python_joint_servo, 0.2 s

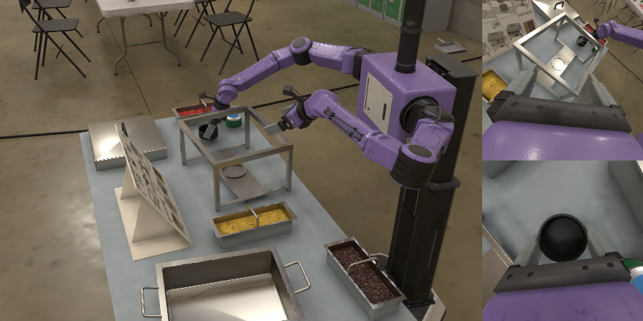R joints 91 58 60 65 81 46 11, 641 -503 51, 43 -9 -90, -20 -98 0, 83. L joints 99 58 93 130 66 49 28, 470 22 342, 47 -69 -55, -72 -66 21, 94. Torso joints 735. Base. Camera 833 1437 1092, -14 -84 -52, -98 18 -2
right.servo_j([1.593, 1.009, 1.039, 1.141, 1.413, 0.795, 0.189])
right.gripper.move(0.083)
left.servo_j([1.735, 1.008, 1.624, 2.274, 1.156, 0.852, 0.495])
left.gripper.move(0.094)
torso.move(0.735)
base.move(0.000, 0.000, 0.000)

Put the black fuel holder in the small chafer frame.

right.servo_j([1.777, 1.068, 1.019, 1.249, 1.342, 0.969, 0.163])
right.gripper.move(0.069)
left.servo_j([1.735, 1.008, 1.624, 2.274, 1.155, 0.853, 0.495])
